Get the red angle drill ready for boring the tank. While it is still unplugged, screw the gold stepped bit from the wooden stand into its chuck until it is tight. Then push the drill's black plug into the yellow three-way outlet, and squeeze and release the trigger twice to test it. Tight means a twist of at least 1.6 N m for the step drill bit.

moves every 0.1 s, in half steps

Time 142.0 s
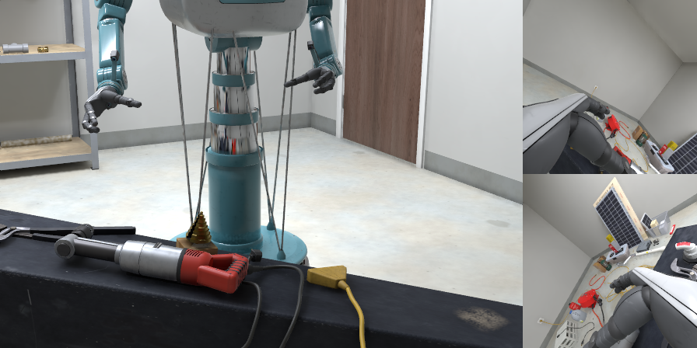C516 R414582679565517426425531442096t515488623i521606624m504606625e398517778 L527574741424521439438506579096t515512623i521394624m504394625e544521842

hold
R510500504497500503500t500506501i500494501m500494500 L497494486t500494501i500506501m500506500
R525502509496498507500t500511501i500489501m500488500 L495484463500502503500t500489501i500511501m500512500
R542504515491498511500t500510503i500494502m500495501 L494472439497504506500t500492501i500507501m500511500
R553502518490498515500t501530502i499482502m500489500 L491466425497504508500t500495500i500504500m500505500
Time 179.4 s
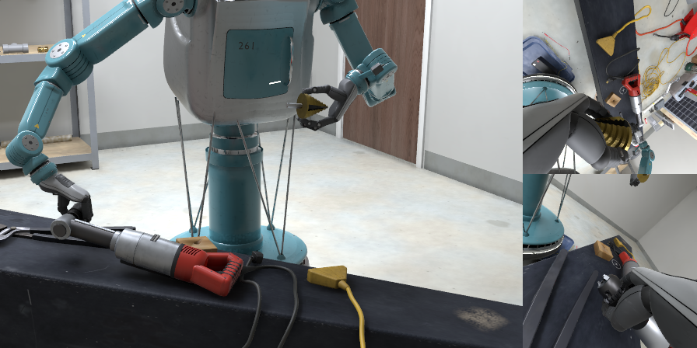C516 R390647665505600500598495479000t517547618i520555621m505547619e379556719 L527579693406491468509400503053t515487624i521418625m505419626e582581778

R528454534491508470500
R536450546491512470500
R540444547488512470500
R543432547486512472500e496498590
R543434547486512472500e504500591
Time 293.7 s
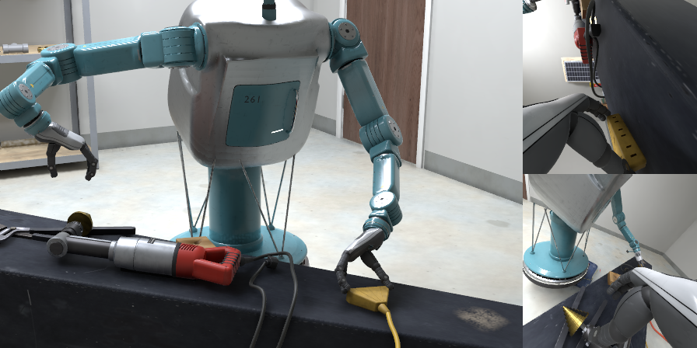C516 R386616676497597526600503504066t515506625i521587625m504588625e372558727 L559672635518565427594511533096t513513623i521400625m504401625e580609739

L500514494t503492502i500504501m499500500
Lt504484504i500511502m500504500
L500504500500500500500t504475505i499517503m501508501
hold
Lt503471505i500519501m501512500
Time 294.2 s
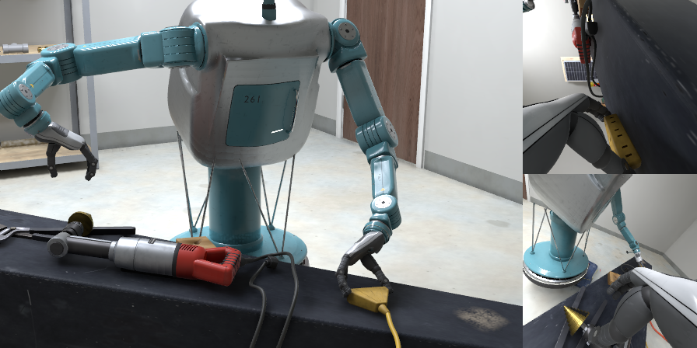C516 R386616676497597526600503503066t515506625i521587625m504588625e372558727 L559674634518565427594511533093t514510624i521402626m504402626e578609738

hold
hold
Li500515501m500509500
L496502504
L490502510
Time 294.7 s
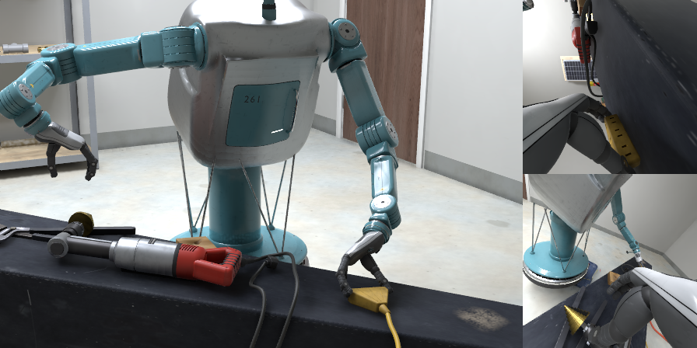C516 R386617676497597526600503504066t515506625i521587625m504588625e372558727 L559674634519565427593511534089t513509624i521405626m504404626e578609738

L481500518
L473500529t505474504i499515501
L468498536
L464496540e549484516
L460492539
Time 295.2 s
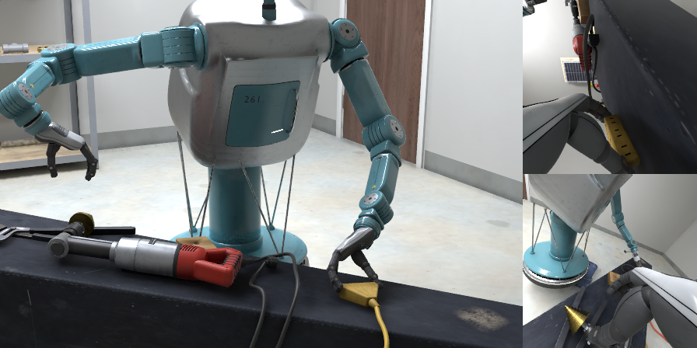C516 R386617676497597526600503504066t515506625i521587625m504588625e372558727 L553673640519565426594511534088t513507624i520405626m504404626e585608742

L465496539
L473498538e543452472
L471498542501500501500
L465496545
L464496546
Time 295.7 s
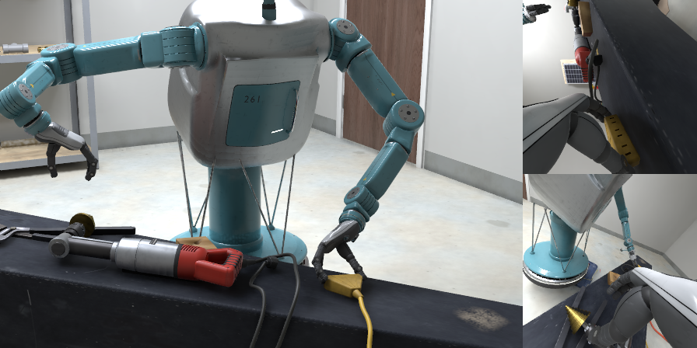C516 R387617676497597526600503504066t515506625i521587625m504588625e372558727 L547672649519565427593510534087t514507624i520405626m504404626e596598736

L464496543t506476504
L467496541
L468496536
L473498529
L478498524500500503500
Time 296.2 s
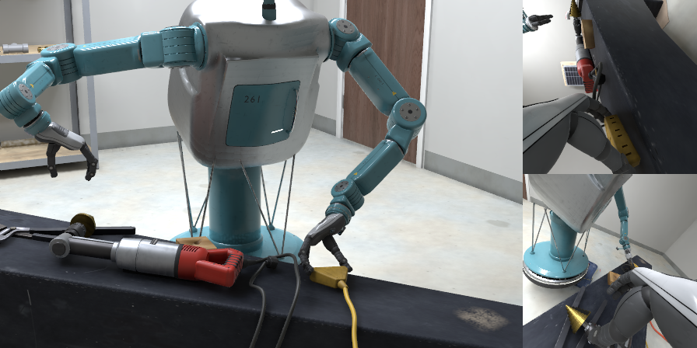C516 R386617676497597526600503504066t515506625i521587625m504588625e372558727 L539671659520565427593510534088t514508624i520405626m504404626e597597737

L484498515e500500500
L491500508
hold
hold
L500500500500500500500
hold
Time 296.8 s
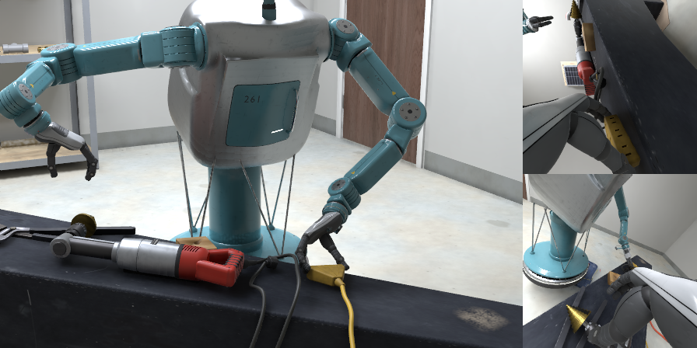C516 R386617676497597526600503504066t515506625i521587625m504588625e372558727 L537671660520565427593510535088t514508624i520405626m504404626e597596736

hold
hold
Lt503479504i500513501m500508500
Lt501492502i500506501m500503500
Lt500501500i500499500m500499500
hold
